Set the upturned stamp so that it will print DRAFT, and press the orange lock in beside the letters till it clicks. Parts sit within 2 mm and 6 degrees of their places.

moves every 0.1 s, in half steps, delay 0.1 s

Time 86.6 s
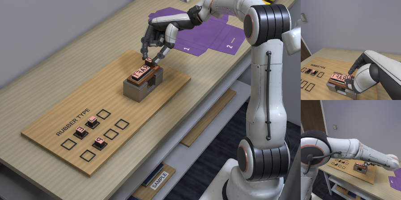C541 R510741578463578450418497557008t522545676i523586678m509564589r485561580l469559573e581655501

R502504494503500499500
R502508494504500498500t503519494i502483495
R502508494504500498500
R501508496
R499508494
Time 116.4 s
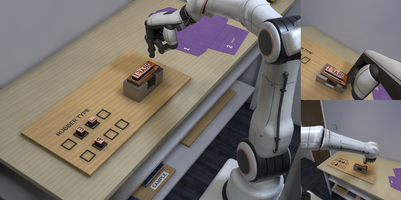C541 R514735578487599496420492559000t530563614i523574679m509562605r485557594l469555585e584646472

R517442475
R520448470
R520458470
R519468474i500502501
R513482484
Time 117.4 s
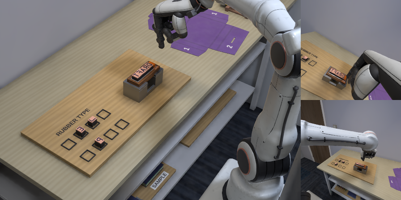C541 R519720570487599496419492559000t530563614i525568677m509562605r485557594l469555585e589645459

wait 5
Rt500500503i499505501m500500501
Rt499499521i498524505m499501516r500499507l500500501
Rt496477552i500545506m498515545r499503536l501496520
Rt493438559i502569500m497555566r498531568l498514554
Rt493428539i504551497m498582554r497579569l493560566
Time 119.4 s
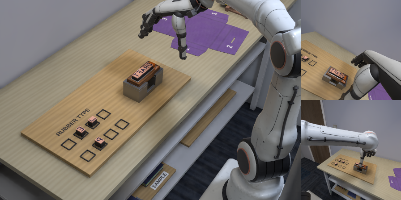C541 R519720570487599496419492559136t522484675i530648677m505649678r482650672l460647645e589645459

hold
Rl500501500
Rl500502499
hold
hold
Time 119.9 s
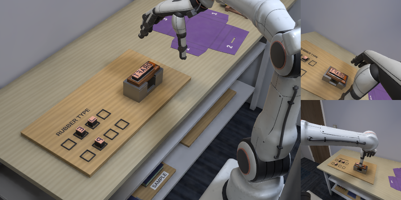C541 R519720570487599496419492559136t522484675i530648677m505649678r482650672l461647646e589645459

hold
hold
hold
hold
hold
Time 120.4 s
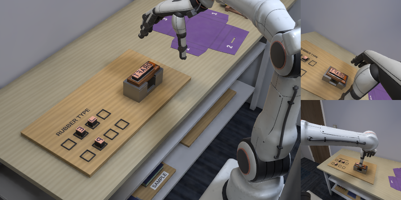C541 R519720570487599496419492559136t522484675i530648677m505649678r482650672l461647646e589645459

hold
hold
hold
hold
hold
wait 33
done
